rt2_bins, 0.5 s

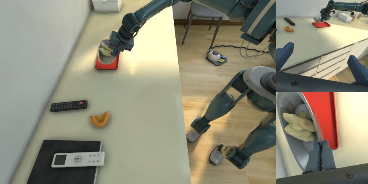R 411 -663 952, 27 -40 -87, -72 52 -46, 5. L 337 66 1149, 10 -96 -25, -100 -10 0, 110. Camera 701 -121 1478, -35 -44 -83, -76 65 -3

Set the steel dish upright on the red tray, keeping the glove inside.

0 116 90 99 129 129 100 255 128 128 128 128 128 128 0
